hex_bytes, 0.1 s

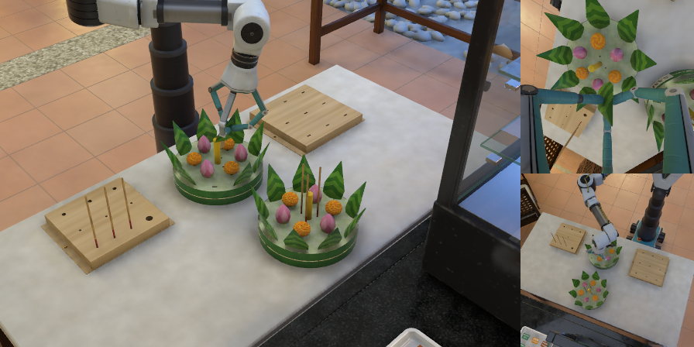R -87 893 1270, -22 98 -2, 65 13 -75, 10, tips 0 -13 167, 9 6 166, -9 5 166. Base. Camera 1056, -1 62 78, 100 1 0

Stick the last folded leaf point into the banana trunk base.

79385B86F84E89B995FFB800800800800800800800800800800800800
